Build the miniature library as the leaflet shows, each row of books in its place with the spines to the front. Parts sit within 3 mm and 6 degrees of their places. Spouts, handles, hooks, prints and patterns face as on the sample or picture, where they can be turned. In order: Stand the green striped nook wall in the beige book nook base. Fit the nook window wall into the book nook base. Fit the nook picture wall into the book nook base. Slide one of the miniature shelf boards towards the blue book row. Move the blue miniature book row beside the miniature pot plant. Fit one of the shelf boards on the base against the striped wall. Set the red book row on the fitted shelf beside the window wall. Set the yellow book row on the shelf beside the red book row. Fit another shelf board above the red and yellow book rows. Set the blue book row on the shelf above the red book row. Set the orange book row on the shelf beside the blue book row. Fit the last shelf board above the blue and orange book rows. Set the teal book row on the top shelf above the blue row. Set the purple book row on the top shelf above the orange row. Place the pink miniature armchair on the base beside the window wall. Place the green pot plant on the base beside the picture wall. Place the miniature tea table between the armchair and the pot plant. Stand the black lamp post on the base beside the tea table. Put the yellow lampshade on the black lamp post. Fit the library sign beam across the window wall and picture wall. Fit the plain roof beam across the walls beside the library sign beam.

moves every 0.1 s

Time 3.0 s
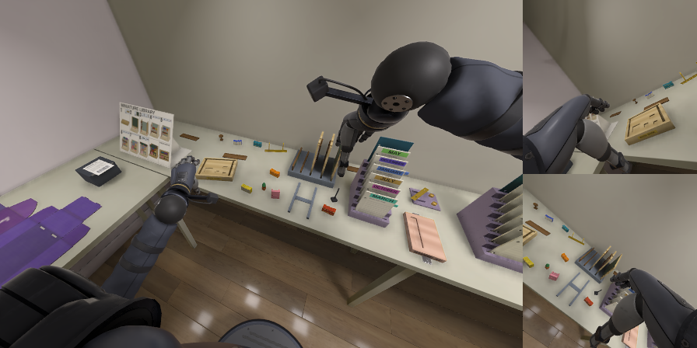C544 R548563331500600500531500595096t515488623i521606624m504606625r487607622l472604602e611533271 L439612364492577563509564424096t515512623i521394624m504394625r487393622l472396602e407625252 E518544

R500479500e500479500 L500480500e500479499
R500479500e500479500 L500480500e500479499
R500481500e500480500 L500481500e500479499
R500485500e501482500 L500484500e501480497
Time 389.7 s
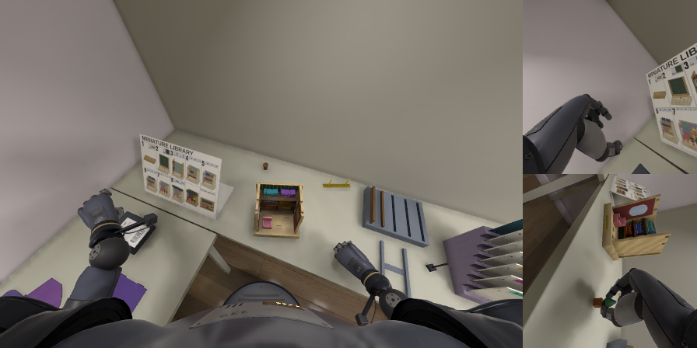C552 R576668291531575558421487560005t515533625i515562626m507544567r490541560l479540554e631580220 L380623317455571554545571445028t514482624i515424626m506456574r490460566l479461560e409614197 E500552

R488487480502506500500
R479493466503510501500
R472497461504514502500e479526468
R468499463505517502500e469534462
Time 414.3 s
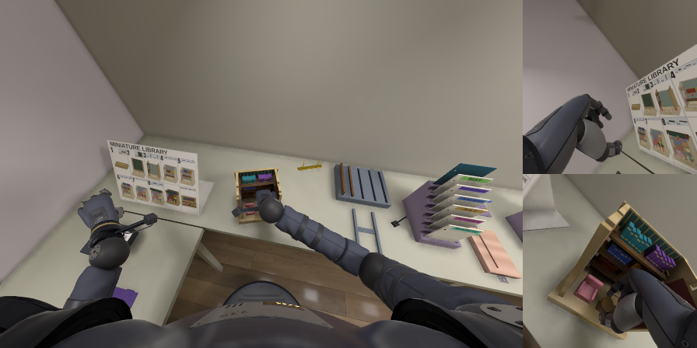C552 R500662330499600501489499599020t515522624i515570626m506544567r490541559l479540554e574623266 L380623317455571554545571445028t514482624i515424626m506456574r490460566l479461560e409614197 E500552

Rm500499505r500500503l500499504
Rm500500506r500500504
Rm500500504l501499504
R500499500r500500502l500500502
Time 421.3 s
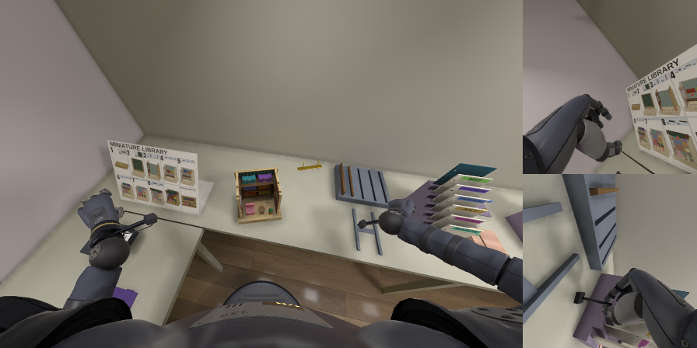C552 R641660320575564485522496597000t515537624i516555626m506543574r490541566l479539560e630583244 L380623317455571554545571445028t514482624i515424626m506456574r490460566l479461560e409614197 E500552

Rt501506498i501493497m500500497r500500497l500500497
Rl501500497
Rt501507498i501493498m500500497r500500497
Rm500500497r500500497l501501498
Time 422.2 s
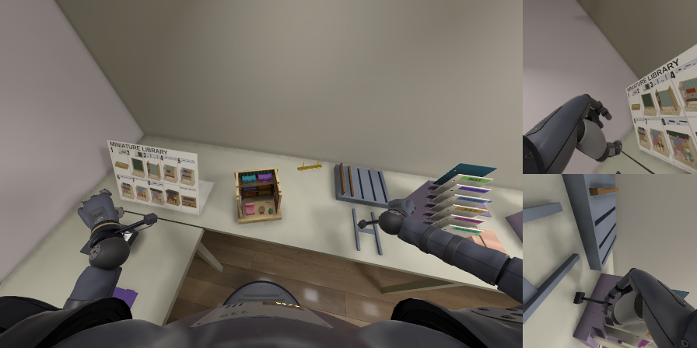C552 R641660319575564485522496597000t515538624i517554626m506543567r491540559l479540554e630583244 L380623317455571554545571445028t514482624i515424626m506456574r490460566l479461560e409614197 E500552

R500488500
R500488500
R500491500
R500495500
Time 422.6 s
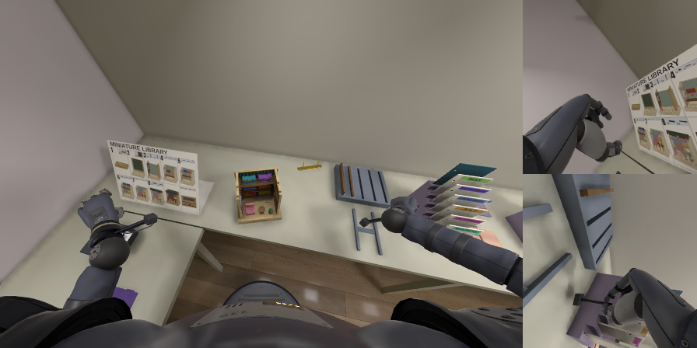C552 R641656320575564485522496597000t515538624i517554626m506544565r490541558l478541553e632580244 L380623317455571554545571445028t514482624i515424626m506456574r490460566l479461560e409614197 E500552

hold
hold
R491497501500498500500
R479494502500495499500
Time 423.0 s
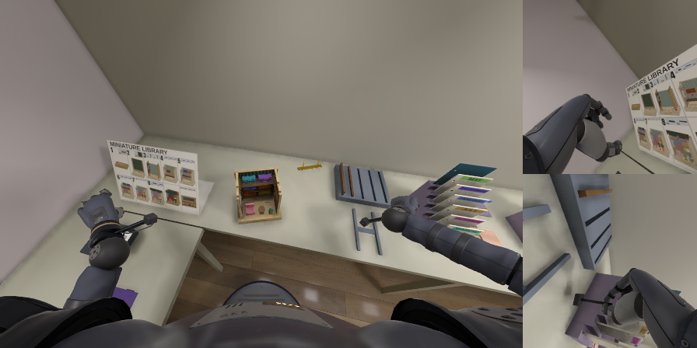C552 R640655320576564486521496598000t515538624i517554626m506544565r490541558l478541553e632580243 L380623317455571554545571445028t514482624i515424626m506456574r490460566l479461560e409614197 E500552

R465491503500491498500
R455490504501487498500
R449491504501485497500
R447493504501484497500
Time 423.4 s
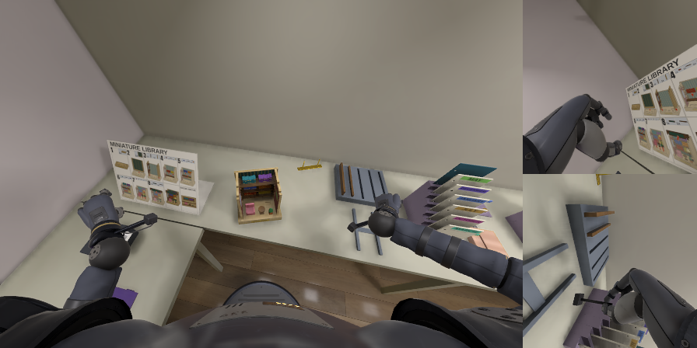C552 R622651322579561500504495600000t515538624i517554626m506544565r490541558l478541553e630583244 L380623317455571554545571445028t514482624i515424626m506456574r490460566l479461560e409614197 E500552

R447497505501484497500e491516507
R446501505502484498500e489518508
R446503505502483498500
R448503504502484498500
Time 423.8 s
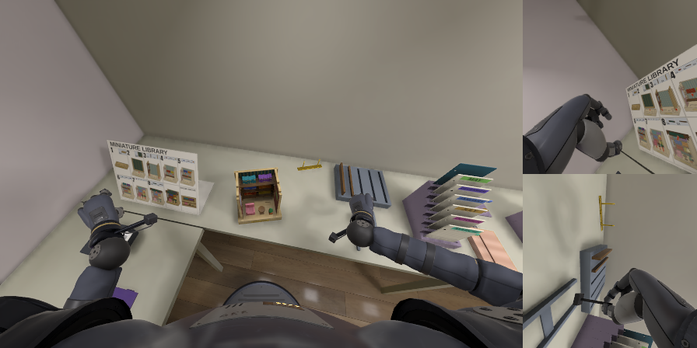C552 R599651325579558521479493598000t515538624i517554626m506544565r490541558l478541553e625591247 L380623317455571554545571445028t514482624i515424626m506456574r490460566l479461560e409614196 E500552

R455502504502486498500
R465502503501489499500
R478502502501493499500
R488501501501496499500
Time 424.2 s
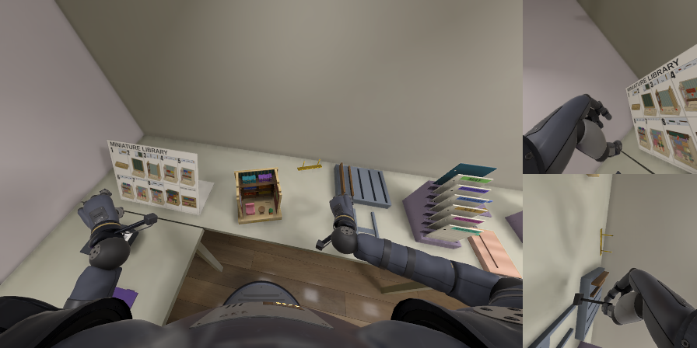C552 R584651327576556534464492593000t515538624i517554626m506544565r490541558l478541553e621598248 L380623317455571554545571445028t514482624i515424626m506456574r490460566l479461560e409614197 E500552

R495500500500498500500
hold
hold
hold
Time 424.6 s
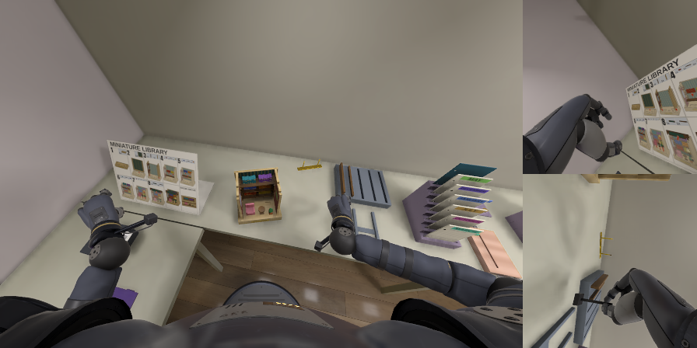C552 R581651327575556536462492592000t515538624i517554626m506544565r490541558l478541553e620598249 L380623317455571554545571445028t514482624i515424626m506456574r490460566l479461560e409614197 E500552

B500500505
B500500519
R499500501 B500500537
L499500499 B500500547
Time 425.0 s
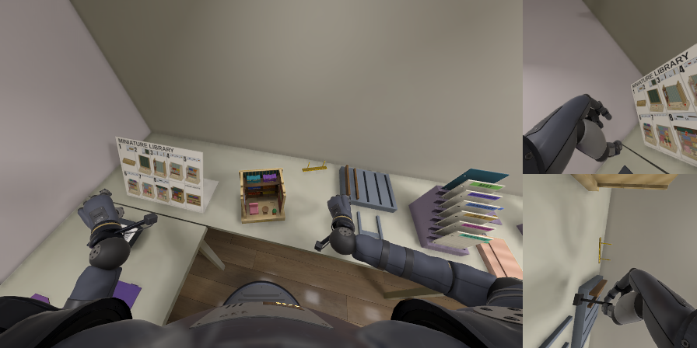C552 R581651327575556536462492592000t515538624i517554626m506544565r490541558l478541553e620598249 L380623317455571554545571445028t514482624i515424626m506456574r490460566l479461560e409614197 E500552

B500500545
B500500531
hold
R502501499 L502499501
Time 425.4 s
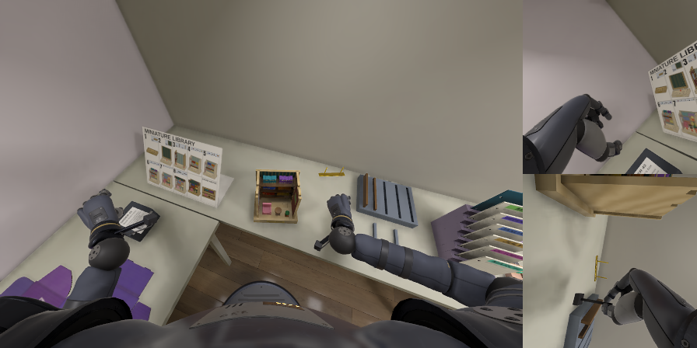C552 R581651327575555536462492592000t515538624i517554626m506544565r490541558l478541553e621599249 L380624317455571554545570445028t514482624i515424626m506456574r490460566l479461560e409614196 E500552

hold
hold
hold
hold
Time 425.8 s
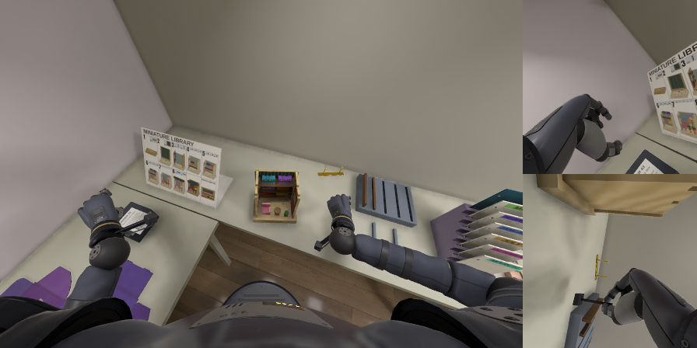C552 R581651327575556536462492592000t515538624i517554626m506544565r490541558l478541553e620598249 L380623317455571554545571445028t514482624i515424626m506456574r490460566l479461560e409614197 E500552

Rt502507498m500500499r500501499l500501500
hold
L500500500
hold
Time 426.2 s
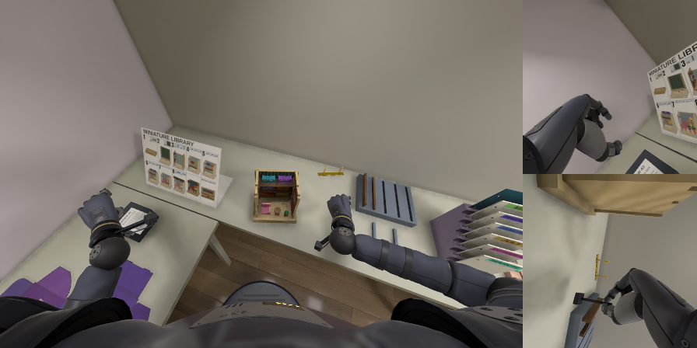C552 R581651327575556536462492592000t516538624i517554626m506545565r490542557l478542552e620598249 L380623317455571554545571445028t514482624i515424626m506456574r490460566l479461560e409614197 E500552

R497499499
R490499496
R479498492
R467496487
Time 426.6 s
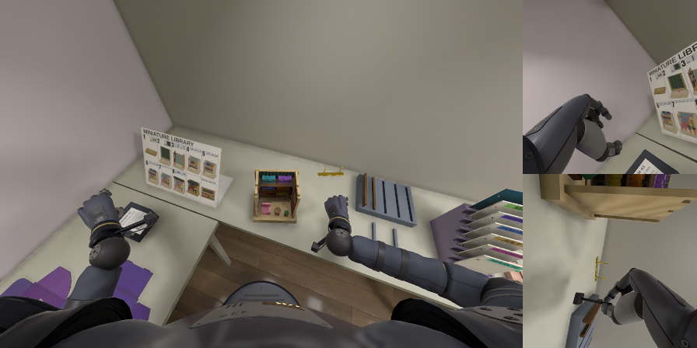C552 R577651325575556536462492592000t516538624i517554626m506544565r490542557l478542552e618601249 L380623317455571554545571445028t514482624i515424626m506456574r490460566l479461560e409614197 E500552

R459495483500499500500
R454494481500496499500
R452494480500493498500e477520504
R453494480501490498500e478517504
